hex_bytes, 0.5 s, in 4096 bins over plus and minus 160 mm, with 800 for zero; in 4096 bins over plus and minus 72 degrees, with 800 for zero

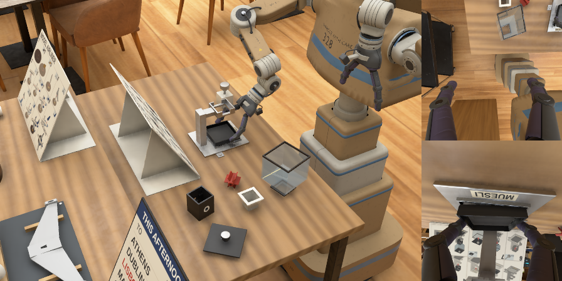R 39 1135 1480, -66 69 -29, 45 5 -89, 93, tips 0 -55 146, 0 55 147. L 403 785 1186, 0 100 0, -44 0 90, 126, tips 0 75 146, 0 -74 147. Base. Camera 1171, -1 63 78, 100 1 0

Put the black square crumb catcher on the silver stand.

83A7F47FF7BE8078356048008008008008008007FF8077FE800800800000800800800800800800800800800
